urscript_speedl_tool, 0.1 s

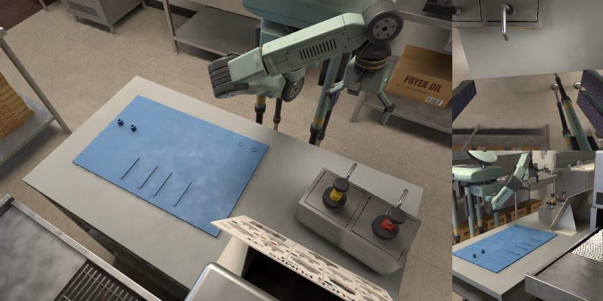R 307 594 535, 6 99 -12, -79 12 60, 120. Base. Camera 1774, -4 81 59, 100 5 0

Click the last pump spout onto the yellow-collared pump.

halt
